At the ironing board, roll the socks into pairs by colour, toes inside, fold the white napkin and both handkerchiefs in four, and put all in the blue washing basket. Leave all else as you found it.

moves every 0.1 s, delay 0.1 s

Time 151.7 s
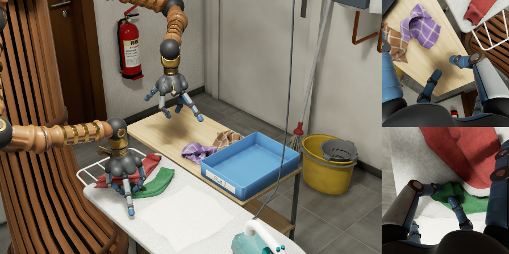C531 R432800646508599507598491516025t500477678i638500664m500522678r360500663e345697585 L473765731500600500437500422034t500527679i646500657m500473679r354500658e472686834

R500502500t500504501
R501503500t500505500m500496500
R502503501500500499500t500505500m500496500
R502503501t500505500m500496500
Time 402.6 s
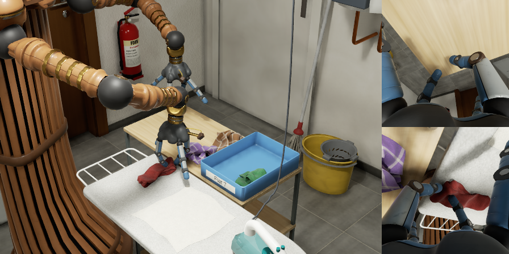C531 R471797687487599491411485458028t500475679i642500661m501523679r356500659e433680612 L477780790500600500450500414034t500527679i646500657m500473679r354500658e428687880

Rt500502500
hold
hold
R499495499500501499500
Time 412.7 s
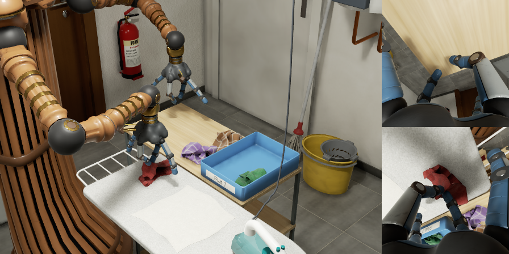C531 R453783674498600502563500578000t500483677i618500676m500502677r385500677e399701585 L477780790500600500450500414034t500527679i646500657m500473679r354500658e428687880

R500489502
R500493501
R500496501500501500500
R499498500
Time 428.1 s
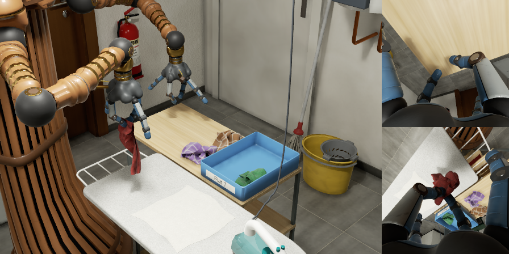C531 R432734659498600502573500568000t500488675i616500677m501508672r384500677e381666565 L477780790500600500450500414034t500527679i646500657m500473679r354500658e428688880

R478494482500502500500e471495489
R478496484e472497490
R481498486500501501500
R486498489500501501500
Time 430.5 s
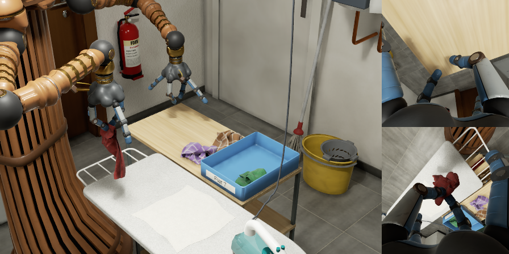C531 R420732649498600503576500565000t500488675i616500677m501508672r384500677e365664560 L477780790500600500450500414034t500527679i646500657m500473679r354500658e428688880

hold
hold
hold
hold
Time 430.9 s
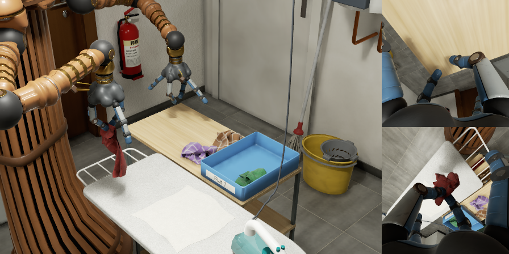C531 R420732649498600503576500565000t500488675i616500677m501508672r384500677e365664560 L477780790500600500450500414034t500527679i646500657m500473679r354500658e428688880

hold
hold
hold
hold
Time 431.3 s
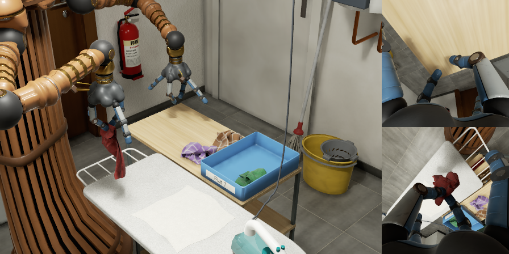C531 R420732649498600503576500565000t500488675i616500677m501508672r384500677e365664560 L477780790500600500450500414034t500527679i646500657m500473679r354500658e428688880

hold
hold
hold
hold
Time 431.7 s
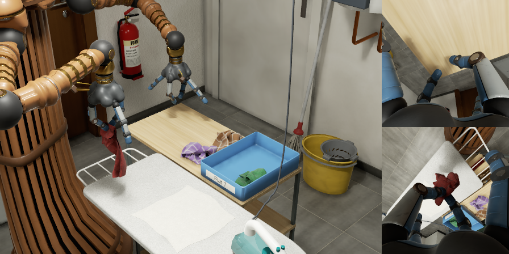C531 R420732649498600503576500565000t500488675i616500677m501508672r384500677e365664560 L477780790500600500450500414034t500527679i646500657m500473679r354500658e428688880

hold
hold
hold
hold
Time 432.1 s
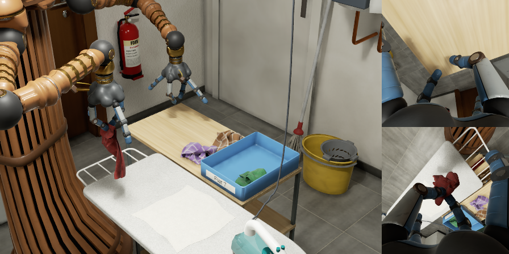C531 R420732649498600503576500565000t500488675i616500677m501508672r384500677e365664560 L477780790500600500450500414034t500527679i646500657m500473679r354500658e428688880

hold
hold
hold
hold
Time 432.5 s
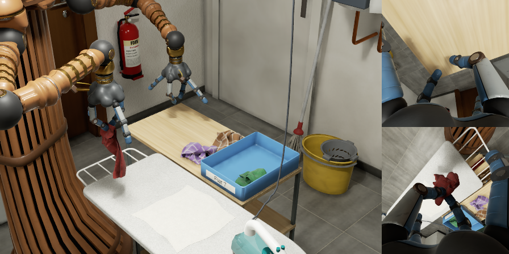C531 R420732649498600503576500565000t500488675i616500677m501508672r384500677e365664560 L477780790500600500450500414034t500527679i646500657m500473679r354500658e428688880

R498500499500499500500
R497500497500497500500
R495500495500494500500
R494501493500491499500
R493502492500488499500
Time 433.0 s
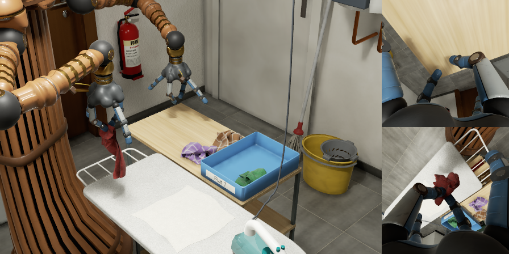C531 R419732648497600502571500570000t500488675i616500677m501508672r384500677e362664559 L477780790500600500450500414034t500527679i646500657m500473679r354500658e428688880

R492503491500486500500
R492504491500486500500
R492506491500487500500
R492507492499487500500
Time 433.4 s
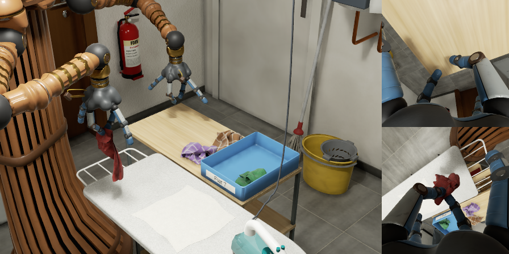C531 R416734644497600502555500584000t500488675i616500677m501508672r384500677e356665558 L476780790500600500450500414034t500527679i646500657m500473679r354500658e428688880

R493507493499486500500
R494507493500486500500e491499499
R493507493500487500500
R493508494500487500500
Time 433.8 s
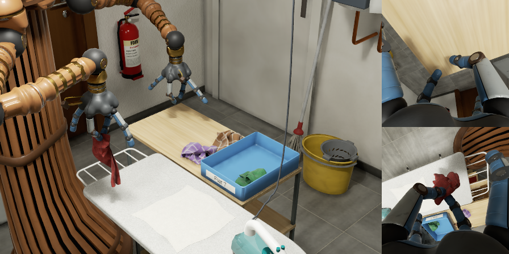C531 R414737641497600501536500593000t500488675i616500677m500508672r384500677e351665558 L477780790500600500450500414034t500527679i646500657m500473679r354500658e428687880

R494509494500488500500
R494510494500490500500
R494511495500491500500
R494513496500491500500
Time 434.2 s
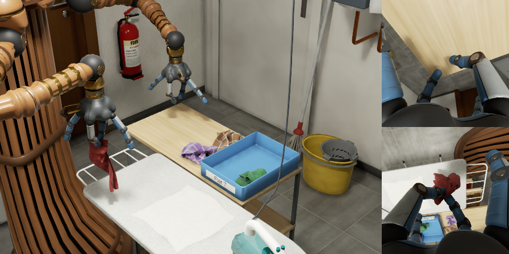C531 R411742638496600501519500598000t500488675i616500677m500508672r384500677e347667557 L476780790500600500450500414034t500527679i646500657m500473679r354500658e428688880

R495515496500492499500
R496514496500493499500
R496512497499494500500
R497509498499495500500
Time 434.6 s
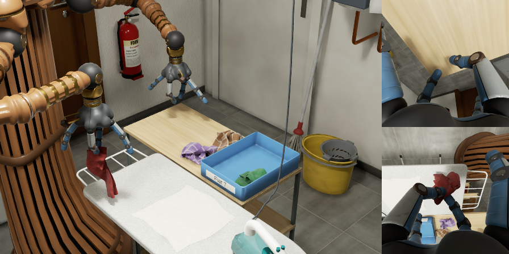C531 R410748636497600500507500600000t500488675i616500677m499508672r384500677e344670557 L476780790500600500450500414034t500527679i646500657m500473679r354500658e428688880

R498505499500497500500
R498502499
R498500500
hold
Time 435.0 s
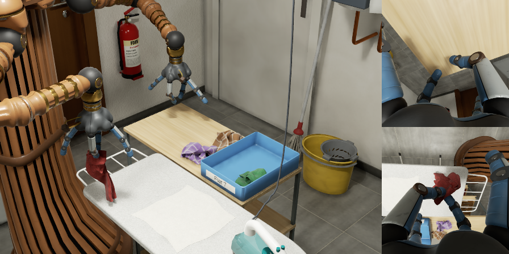C531 R409751636496600500503500600000t500488675i616500677m499508672r384500677e344671558 L477780790500600500450500414034t500527679i646500657m500473679r354500658e428688880

hold
hold
hold
hold
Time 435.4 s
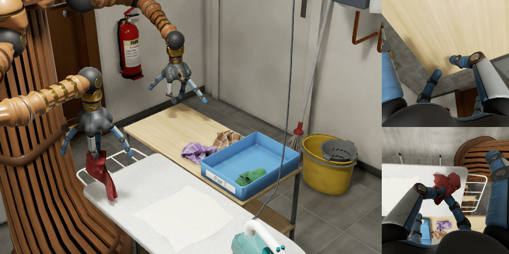C531 R409751636496600500503500600000t500488675i616500677m499508672r384500677e344671558 L476780790500600500450500414034t500527679i646500657m500473679r354500658e428688880

hold
hold
hold
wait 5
R500501501
